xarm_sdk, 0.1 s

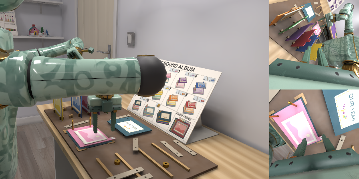R 438 -54 54, 0 -1 -100, 98 -18 0, 52. L 478 346 193, -23 -82 -53, -62 -29 73, 22. Camera 111 -741 401, 53 81 -25, 84 -54 5
right.set_servo_cartesian([438.4, -54.1, 54.0, -179.8, 0.4, 79.4])
right.set_gripper_position(402)
left.set_servo_cartesian([478.2, 346.4, 192.8, 126.0, -26.3, -33.5])
left.set_gripper_position(172)

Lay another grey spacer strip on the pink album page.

right.set_servo_cartesian([467.4, -91.4, 60.4, -179.8, 0.4, 70.9])
right.set_gripper_position(306)
left.set_servo_cartesian([488.9, 352.4, 187.7, 132.9, -32.3, -40.4])
